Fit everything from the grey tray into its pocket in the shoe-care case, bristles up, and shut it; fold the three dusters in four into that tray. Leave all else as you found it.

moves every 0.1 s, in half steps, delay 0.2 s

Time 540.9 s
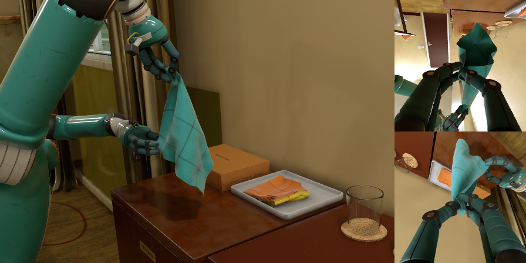C516 R480538512536587534413517547000t500496646i512505647m488503647e459494417 L466586525557509418582496557000t500508646i512496647m488496648e369589611

hold
hold
hold
hold
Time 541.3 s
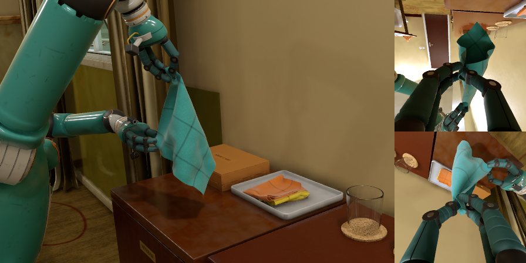C516 R480538512536587534413517547000t500496646i512505647m488503647e459494417 L465585527556510418583496556000t500508646i512496647m488496648e367588612

hold
hold
hold
hold
hold
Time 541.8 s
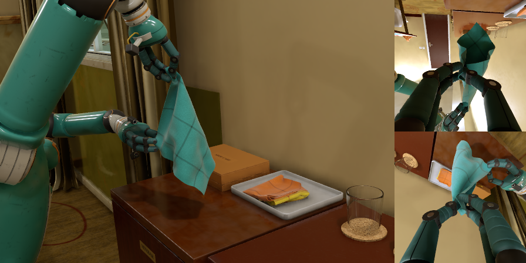C516 R480538512536587534413517547000t500496646i512505647m488503647e459494417 L465585527556510418583496556000t500508646i512496647m488496648e367588612

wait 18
R500500497500504503500 L500498500501500501500
R501502496501506504500 L500496500
R504502490504510510500 L501494499504500501500
R506504486504514516500 L501492499506502503500
R509504483504518518500 L501490499507502504500
